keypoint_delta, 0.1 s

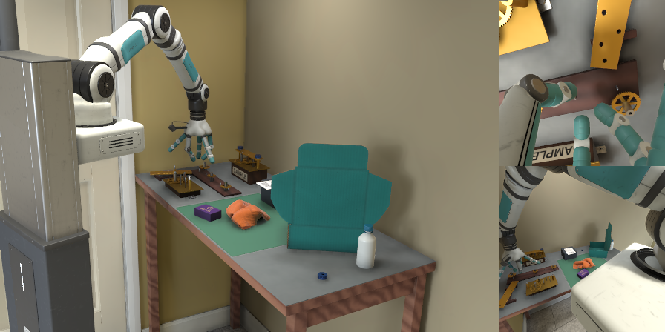R -187 577 2010, 0 100 -1, 63 1 78, 28, tips 0 -22 146, 113 -37 129, 13 18 147, -13 18 147, -111 -36 131. Camera 663, 1 29 96, 100 -2 0

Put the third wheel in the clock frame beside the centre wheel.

R513502548506501493493501511t500500499i500500501m500500499r500499500l498499498
